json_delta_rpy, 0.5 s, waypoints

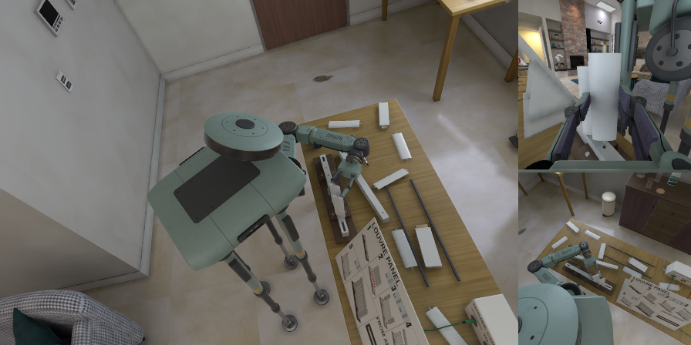R 364 -124 960, -94 -34 0, -34 94 0, 45. Base. Camera -79 -699 2170, 18 59 -79, 77 -58 -26

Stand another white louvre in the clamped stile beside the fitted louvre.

{"arm": {"position": {"x": 0.7, "y": -0.2, "z": -4.1}, "rotation": {"roll": 0.1, "pitch": -0.1, "yaw": 0.0}, "grip": 0.25}}
